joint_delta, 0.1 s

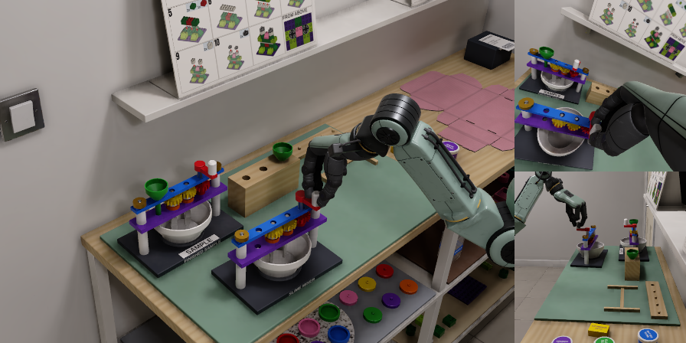R joints -28 8 132 -32 -111 48, 518 138 208, 10 13 -99, 82 -58 1, 10, tips 20 38 149, 31 69 151, 8 65 150, -13 51 68. Torso joints 724. Base. Camera 115 1134 1000, 39 -72 -57, -87 -49 3

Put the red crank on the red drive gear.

R500500500501501500501t500499500i500501500m500501500r500500500
